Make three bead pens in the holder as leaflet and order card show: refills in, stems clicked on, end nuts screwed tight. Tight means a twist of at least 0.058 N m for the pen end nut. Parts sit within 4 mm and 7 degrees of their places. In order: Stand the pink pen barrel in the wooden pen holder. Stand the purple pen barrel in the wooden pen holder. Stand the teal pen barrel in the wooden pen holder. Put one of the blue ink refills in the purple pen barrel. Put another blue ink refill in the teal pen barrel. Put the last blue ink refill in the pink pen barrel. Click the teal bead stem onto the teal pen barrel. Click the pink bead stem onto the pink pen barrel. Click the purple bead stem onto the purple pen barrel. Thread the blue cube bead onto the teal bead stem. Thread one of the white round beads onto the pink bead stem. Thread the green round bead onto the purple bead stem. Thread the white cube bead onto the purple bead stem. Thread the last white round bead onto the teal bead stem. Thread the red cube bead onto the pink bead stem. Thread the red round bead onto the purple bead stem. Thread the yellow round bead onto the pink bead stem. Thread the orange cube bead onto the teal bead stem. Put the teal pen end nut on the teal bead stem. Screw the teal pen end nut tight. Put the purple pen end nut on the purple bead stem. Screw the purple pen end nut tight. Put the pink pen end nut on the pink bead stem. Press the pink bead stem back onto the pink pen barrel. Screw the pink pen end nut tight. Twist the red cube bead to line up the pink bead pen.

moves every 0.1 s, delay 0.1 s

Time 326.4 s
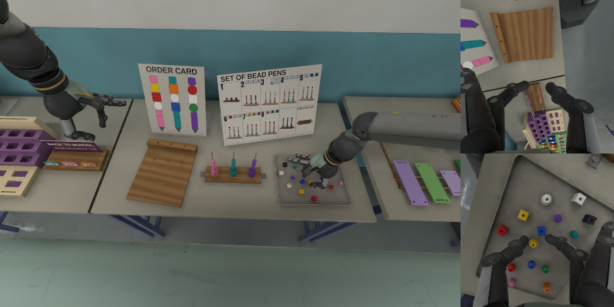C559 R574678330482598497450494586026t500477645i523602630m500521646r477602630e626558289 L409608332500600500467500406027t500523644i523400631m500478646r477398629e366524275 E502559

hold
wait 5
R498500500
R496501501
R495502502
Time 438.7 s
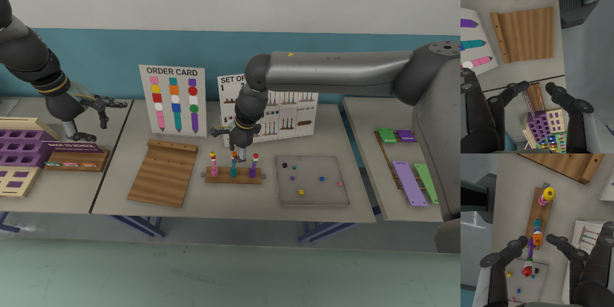C559 R502645338483598496471499596030t500475645i523601630m500523647r477603629e582553318 L409609332500600500467500406027t500523644i523400631m500478646r477398629e367525275 E502559

R503480499500497500500i500502498
R508475499501491501500i500504496
R519476499502483502500i500504496e517481495
R532483499503474502500i500503497e527481492
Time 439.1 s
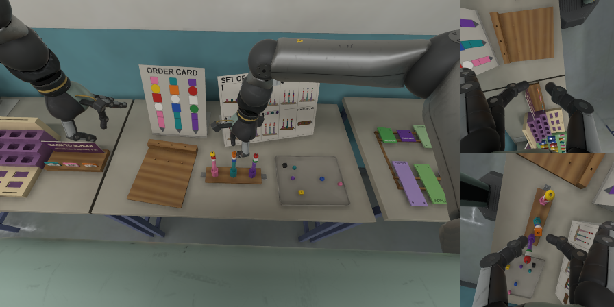C559 R504636338482598496461497592030t500475645i523600632m500523647r477602630e584549317 L409609332500600500467500406027t500523644i523400631m500478646r477398629e367525275 E502559

R541491499504469503500e532486488
R545497500504467504500i500503498
R545503502504466504500
R544507502505466504500i500503497
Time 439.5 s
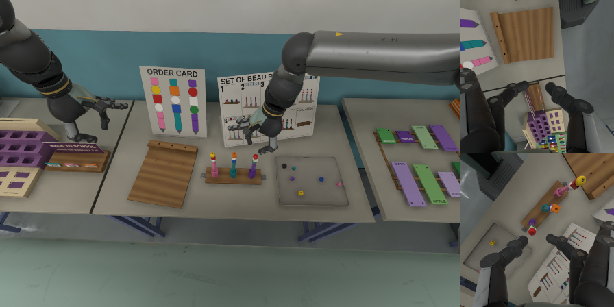C559 R521635339481598493424490565030t500475645i523601631m500523647r477602630e598543312 L409610332500600500467500406027t500523644i523400631m500478646r477398629e367525275 E502559

R543511503506466503500
R542514503506466502500i500501499
R540517504506466501500e513497491
R538520505507466501500e509498493
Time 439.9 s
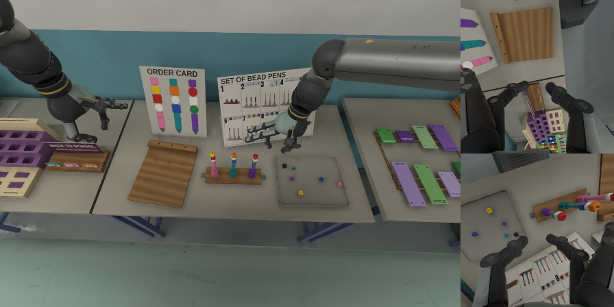C559 R540640341482598491403483518030t500475645i523603629m500523647r477602630e609543306 L409610332500600500467500406027t500523644i523400631m500478646r477398629e367525275 E502559

R535522506507467500500
R534526506508467498500
R531531505508467497500
R527533506507467496500
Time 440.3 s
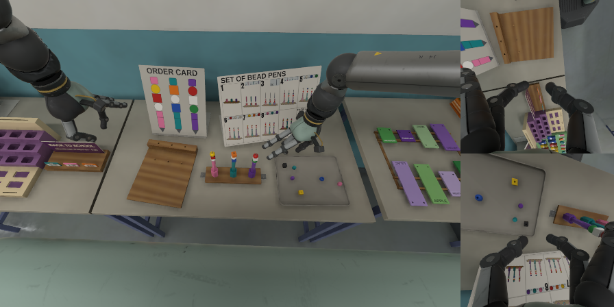C559 R555650344487599494406486468030t500475645i523603629m500523647r477602630e612542303 L409609332500600500467500406027t500523644i523400631m500478646r477398629e366525275 E502559

R522535506506468495500
R517535505506471495500
R513534503505475495500e491520507
R509532501503478496500e492526505
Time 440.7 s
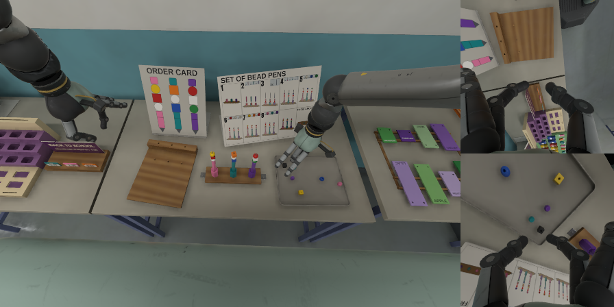C559 R563665347496600498430496429030t500475645i523603629m500523647r477602630e609547305 L409609332500600500467500406027t500523644i523400631m500478646r477398629e367525275 E502559

R505528500502484498500e493525504
R503524499501489499500e494520502
R501516499501494499500e496516501
hold
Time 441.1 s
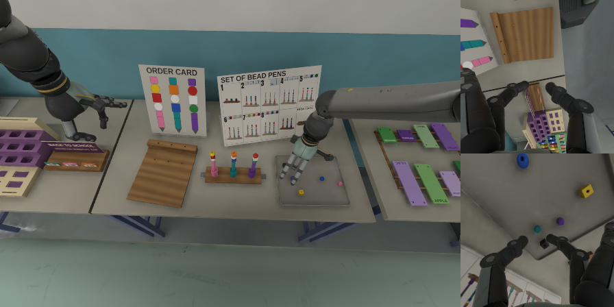C559 R565677348500600499447499415030t500475645i523603629m500523647r477602630e607556306 L409609332500600500467500406027t500523644i523400631m500478646r477398629e366524275 E502559

hold
hold
hold
R501500499
hold
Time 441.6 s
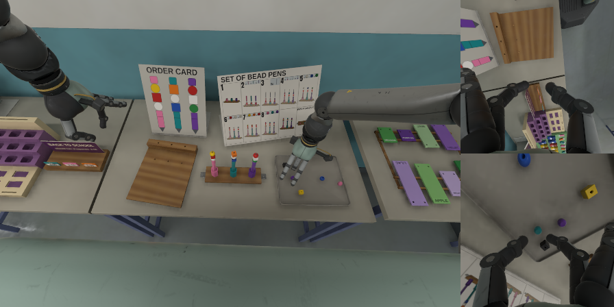C559 R565677348500600500448500415030t500475645i523603629m500523647r477602630e607558306 L409608332500600500467500406027t500523644i523400631m500478646r477398629e367524275 E502559

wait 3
R500499499
hold
hold
R500500499
R500503498
R500505498
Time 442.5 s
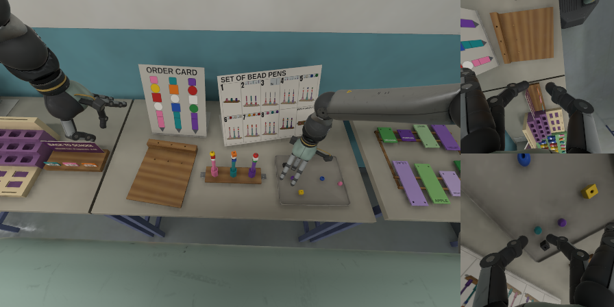C559 R565677348500600500448500415030t500475645i523603629m500523647r477602630e607558306 L409608332500600500467500406027t500523644i523400631m500478646r477398629e367524275 E502559

R500505498
R500505497
R501505497
R501505498
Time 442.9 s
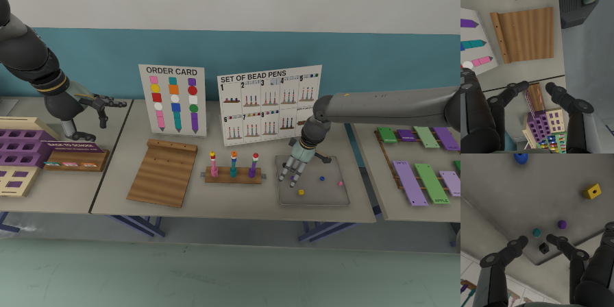C559 R565680347500600500448500415030t500475645i523603629m500523647r477602630e606559307 L409608332500600500467500406027t500523644i523400631m500478646r477398629e367524275 E502559

R501505499
R500505499
R500505499
R500505499
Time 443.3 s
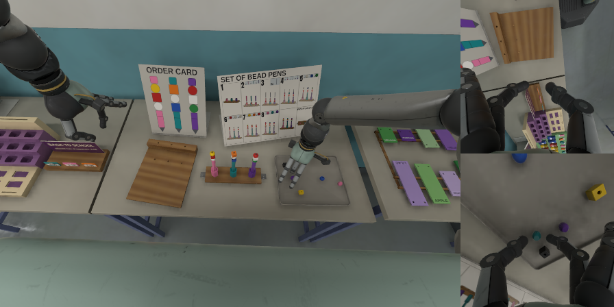C559 R565682347500600500447500415030t500475645i523603629m500523647r477602630e606561307 L409608332500600500467500406027t500523644i523400631m500478646r477398629e367524275 E502559

R500505498
R501505498
R501504499
R501499499
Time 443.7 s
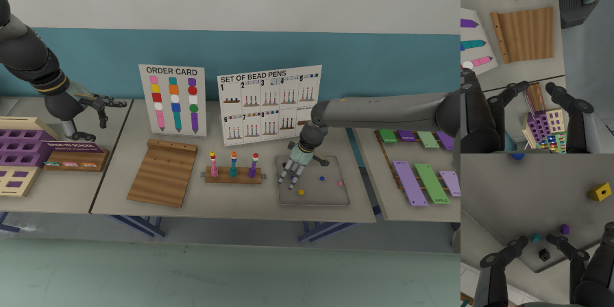C559 R565685347500600500447500415030t500475644i523603629m500523647r477602630e605563307 L409608332500600500467500406027t500523644i523400631m500478646r477398629e367524275 E502559

hold
hold
hold
hold
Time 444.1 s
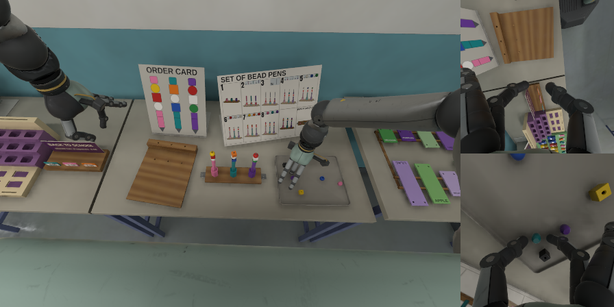C559 R565684347500600500447500415030t500475644i523603629m500523647r477602630e605563307 L409608332500600500467500406027t500523644i523400631m500478646r477398629e367524275 E502559

Rm500500499
Rt500501500m500497499
Rt500505501m500494500
Rt500508500m500491500
Rt500510500m500490500
Rt500505500m500495500
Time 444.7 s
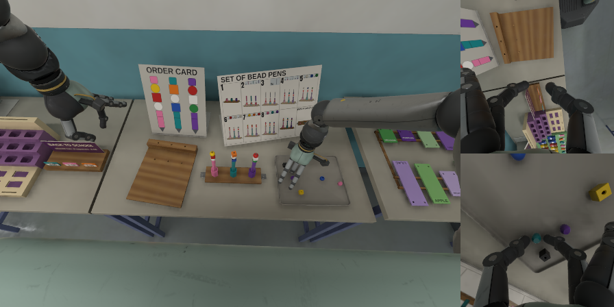C559 R565684347500600500447500415018t500480645i523603629m500516647r477602630e605563307 L409608332500600500467500406027t500523644i523400631m500478646r477398629e367524275 E502559

Rt500505500m500496500
Rt500502499i500499501m500496498
Ri500495504m500494498r500498502
Rt500504499i500494505m500493498r500496503
Rt500504499i500494505r500496504
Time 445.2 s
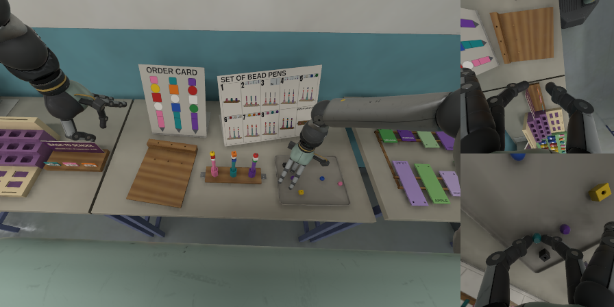C559 R565684347500600500447500415012t500483645i523602629m500514647r477602630e605562307 L409608332500600500467500406027t500523644i523400631m500478646r477398629e367524275 E502559

R500497499i500494504
R500486499500499500500i500494504r500495503
R499474500500496500500
R494467500500486500500r500496503
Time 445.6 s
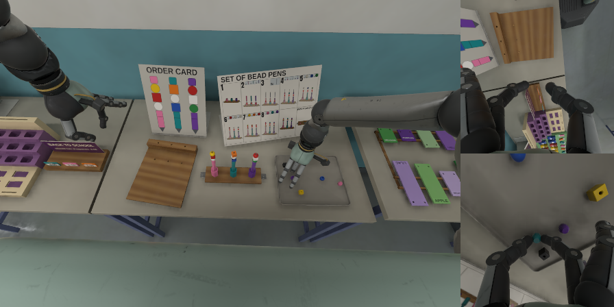C559 R565683347500600500448500415012t500483645i523594636m500513647r477597634e606561307 L409608332500600500467500406027t500523644i523400631m500478646r477398629e367524275 E502559

R488465499500475500500i500499501r500497502
R483466499499469500500
R480470500499468500500
R478473501499468500500e483477510
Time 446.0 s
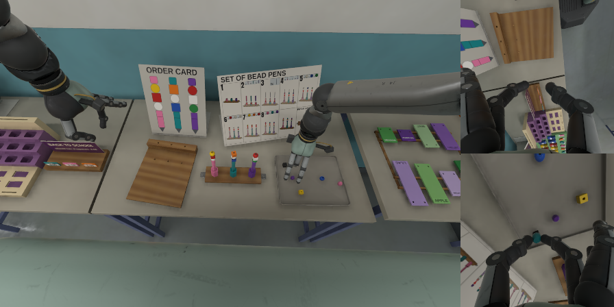C559 R560668347501600500478500402012t500483645i523592638m500513647r477591638e606551308 L409608332500600500467500406027t500523644i523400631m500478646r477398629e366524275 E502559

R478475501499468499500e480476511
R478476501499468499500
R478478501499469500500
R478480500499468500500
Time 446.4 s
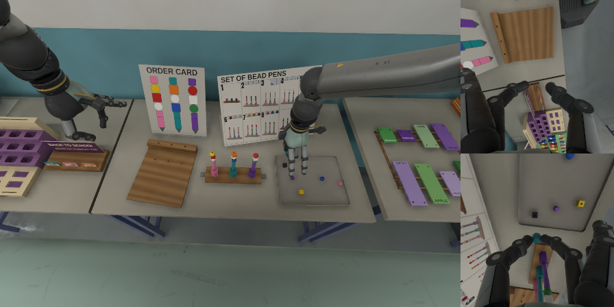C559 R552658348502600500521499402012t500483645i523591638m500513647r477591638e599541311 L409608332500600500467500406027t500523644i523400631m500478646r477398629e367524275 E502559

R478480500499468500500
R479481500499468500500
R479482499498468501500
R479483499499468501500
